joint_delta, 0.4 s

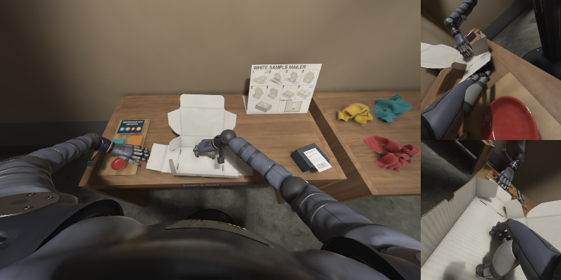R joints 33 7 -59 71 58 -57 -49, 455 85 17, 2 0 -100, 2 100 0, 73, tips 19 3 124, 21 89 125, 4 94 125, -12 91 121, -28 93 108. L joints 32 60 -68 46 137 -69 -127, 384 481 -13, 1 -8 -100, -13 99 -8, 33, tips 56 -104 75, 27 -144 97, 3 -159 94, -18 -144 97, -39 -121 87. Torso joints 823. Base. Head 8 57. Camera 115 8 721, 54 8 -84, 14 -99 0

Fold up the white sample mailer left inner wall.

R498490492464498504488504t498501500i500502500m499508502r500500500l500500500 L492513499596477565560498t500500500i500501501m501506508l500498497 T499 B500500500
